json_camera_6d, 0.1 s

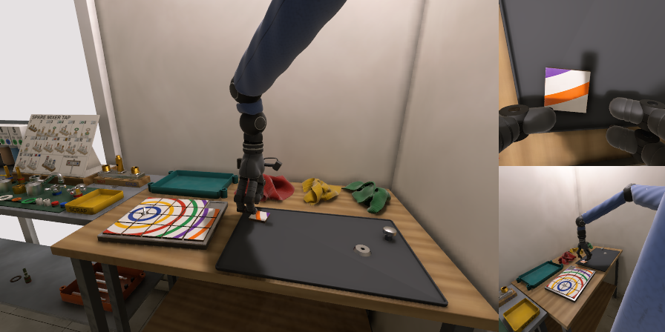R 12 128 733, 0 96 29, -35 27 -90, 50, tips 0 -37 161, 15 36 162, -15 36 162. Base. Camera 390, -1 -96 -29
{"arm": {"position": [0.012, 0.128, 0.733], "rotation": [0.936, 0.097, -0.339, -0.353, 0.270, -0.896], "gripper": 0.050, "thumb": [0.000, -0.037, 0.161], "index": [0.015, 0.036, 0.162], "middle": [-0.015, 0.036, 0.162]}, "base": [0.000, 0.000, 0.000]}

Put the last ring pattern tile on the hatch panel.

{"arm": {"position": [0.030, 0.139, 0.749], "rotation": [0.926, 0.098, -0.364, -0.377, 0.284, -0.882], "gripper": 0.050, "thumb": [0.000, -0.037, 0.160], "index": [0.015, 0.036, 0.162], "middle": [-0.015, 0.036, 0.162]}, "base": [0.000, 0.000, 0.000]}
